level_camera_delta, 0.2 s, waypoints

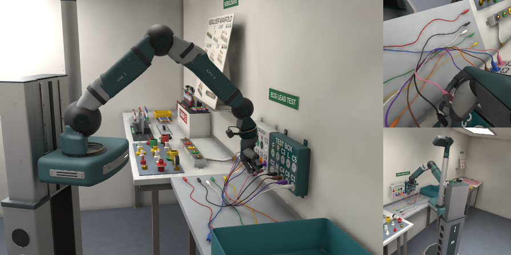R 233 453 1279, 45 74 -51, -17 63 76, 0, tips 17 36 106, 18 55 109, 6 45 62. Base. Camera 575, 0 22 98, 100 0 0

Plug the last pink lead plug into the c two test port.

R501500499500500500501t502508496i502491494m500500500
